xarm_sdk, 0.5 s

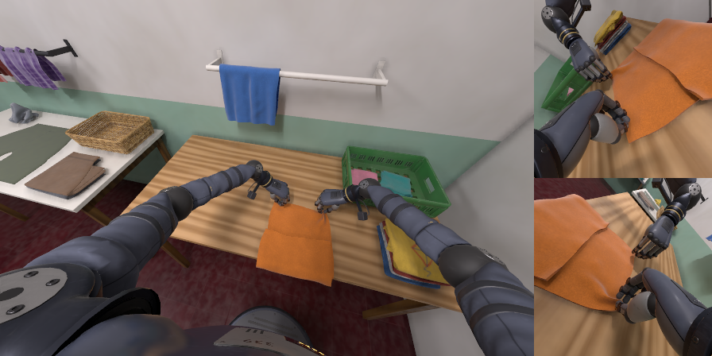R 591 -125 34, 8 3 -100, 0 100 3, 1, tips 16 41 122, 21 58 125, 4 56 124, -12 54 122, -27 56 109. L 587 73 31, 8 -4 -100, 0 100 -4, 0, tips 15 -46 121, 21 -54 124, 4 -54 124, -12 -52 122, -27 -53 110. Base. Head 14 48. Camera 126 19 714, 65 16 -74, 24 -97 0
right.set_servo_cartesian([590.5, -124.7, 33.9, 178.1, 4.5, 179.9])
right.set_gripper_position(9)
right.move_thumb(16.2, 41.1, 122.2)
right.move_index(21.5, 58.1, 125.1)
right.move_middle(4.4, 56.2, 123.7)
right.move_ring(-12.1, 54.4, 122.0)
right.move_little(-27.3, 56.1, 109.0)
left.set_servo_cartesian([586.5, 73.5, 30.9, -177.7, 4.4, -180.0])
left.set_gripper_position(0)
left.move_thumb(14.6, -45.8, 120.9)
left.move_index(20.9, -54.2, 124.4)
left.move_middle(4.4, -54.3, 124.0)
left.move_ring(-12.4, -51.7, 121.5)
left.move_little(-27.3, -53.2, 109.6)
base.move(0.0, 0.0, 0.0)
head.move(13.9, 48.1)

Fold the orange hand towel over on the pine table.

right.set_servo_cartesian([590.1, -123.7, 35.6, 177.7, 4.9, 179.9])
right.set_gripper_position(0)
right.move_thumb(16.2, 50.8, 118.8)
right.move_index(20.5, 49.8, 122.2)
right.move_middle(4.4, 54.1, 123.8)
right.move_ring(-12.1, 53.8, 122.0)
right.move_little(-27.3, 54.7, 108.9)
left.set_servo_cartesian([586.6, 73.5, 34.1, -177.8, 4.9, -179.9])
left.set_gripper_position(2)
left.move_thumb(15.3, -42.3, 124.3)
left.move_index(20.9, -52.0, 124.9)
left.move_middle(3.9, -53.2, 125.1)
left.move_ring(-12.4, -50.3, 121.6)
left.move_little(-27.2, -53.5, 109.1)
base.move(-0.1, 0.0, 0.0)
head.move(13.8, 48.1)
